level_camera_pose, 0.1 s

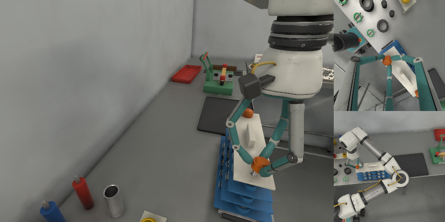R 164 246 221, 2 100 -2, -6 2 100, 23, tips 0 -22 199, 11 6 197, -17 10 199. Base. Camera 414, -1 52 86, 100 2 0
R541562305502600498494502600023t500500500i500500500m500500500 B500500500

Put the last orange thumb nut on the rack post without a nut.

R540562306502600498494502600008t500512497i498498499m512485494
